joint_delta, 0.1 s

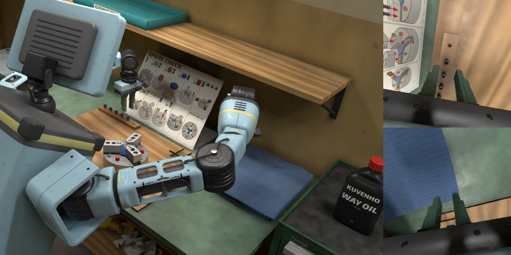R joints 139 43 -96 73 -80 101 -59, 601 -337 162, 0 -1 -100, -100 3 0, 22. L joints 129 28 -92 65 96 -95 -52, 640 217 91, -1 0 -100, -100 0 1, 29. Torso joints 349. Base. Camera -377 -901 893, 69 52 -50, 65 -75 11

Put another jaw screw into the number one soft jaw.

L500500500500498501499500 B500500500
